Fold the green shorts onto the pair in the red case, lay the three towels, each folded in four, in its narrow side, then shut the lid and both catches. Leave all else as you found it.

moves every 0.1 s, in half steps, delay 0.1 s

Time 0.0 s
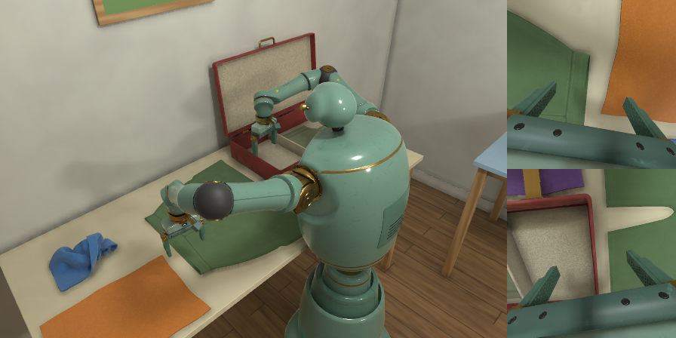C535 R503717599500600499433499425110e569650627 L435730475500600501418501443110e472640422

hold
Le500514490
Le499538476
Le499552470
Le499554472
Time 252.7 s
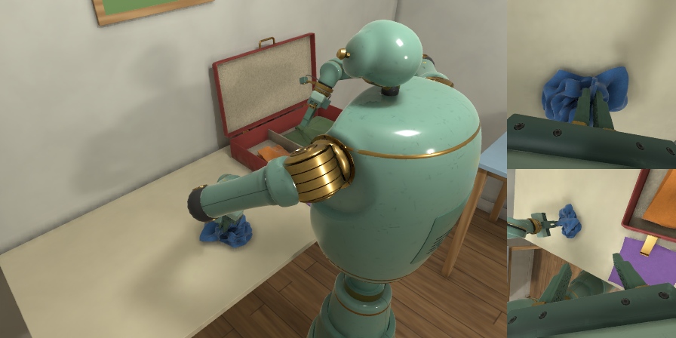C535 R539672567452584475525541588068e636621566 L463741506481597511416477550007e464654436

R491508490503490510500 L509456510496500494500
R489510489503490510500 L509452512496500494500e489472511
R489510489505490512500 L509448510496500494500e487468511
R489510487505488514500 L509444510494500494500
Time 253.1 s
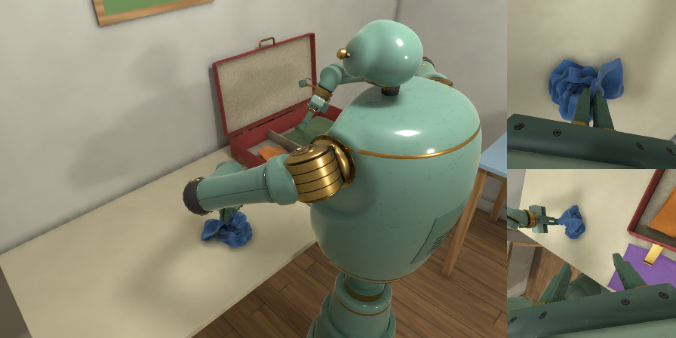C535 R537675565448581473516540590068e637623566 L465730509485598509415483550007e461649438

R487512487505486514500 L508440508494500494500
R487512487505486514500 L506436508496502492500
R487512487505488514500 L504432504496502492500
R487514485505486514500 L504428502496502494500
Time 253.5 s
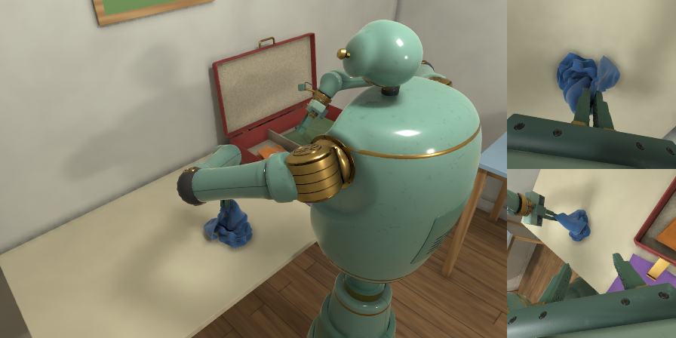C535 R534677562442576471502537593068e637626565 L466717510490599506415489552007e459642439

R487514485505486514500 L502424502496504498500
R485514485505486516500 L502422502496504498500
R485514485505486516500 L502420500498504498500
R485512483505486516500 L502416500498504496500
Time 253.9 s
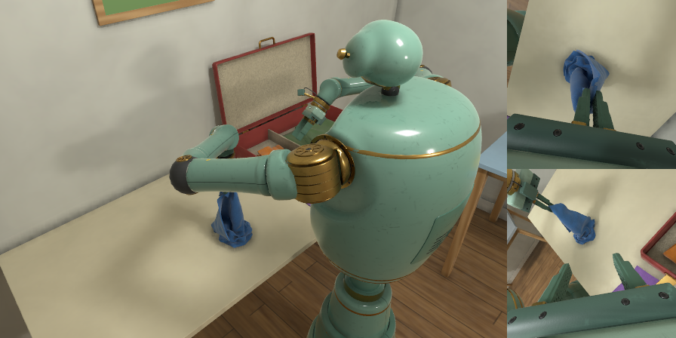C535 R531681559437570467488533594068e636630565 L467700511493600505416491554007e456633439

R485512485507484516500 L502412500498504496500
R485514485507484516500 L502414500498504498500
R485514485505486516500 L502412500496504498500
R487514485505486514500 L502412500496504498500
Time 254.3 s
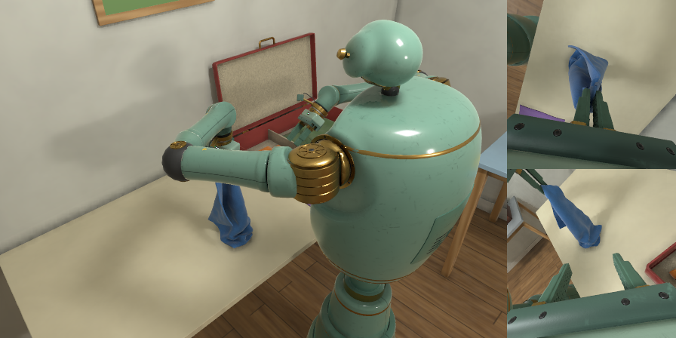C535 R527684555433564463473526593068e635634564 L467681510495600504418493557007e453622438

R487514485505486514500 L504412498498506498500
R487514485505486516500 L504412498498504498500
R487512487505488514500 L504412498498504498500
R487512487505488514500 L504416498498504498500
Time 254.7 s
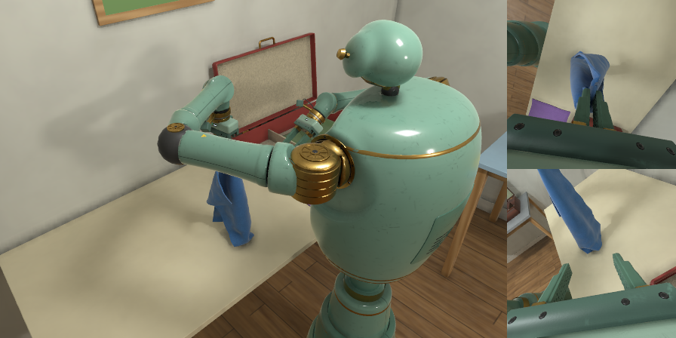C535 R524687553430557458461518590068e633639563 L468661510496600503420495560007e453611438

R487512485505486514500 L502416498498504498500
R489512487505488512500 L502420498498504498500
R489510487505490512500 L504424498498504498500
R489510489503490512500 L504426498498504498500
